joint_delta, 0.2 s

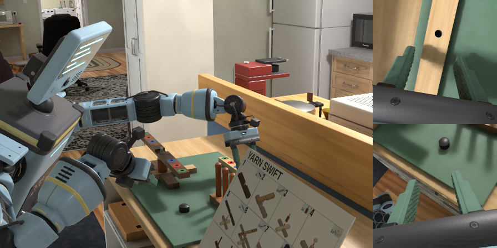R joints 90 65 -34 123 -73 72 -15, 460 -201 176, 26 72 -65, 94 -35 0, 44. L joints 127 16 -99 29 -63 76 -54, 746 205 62, 18 -35 -92, -90 -43 -1, 53. Torso joints 345. Base. Camera 664 -1414 682, -7 96 -28, 100 6 -3

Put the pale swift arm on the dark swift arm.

L478497500501496478497500 B500500500
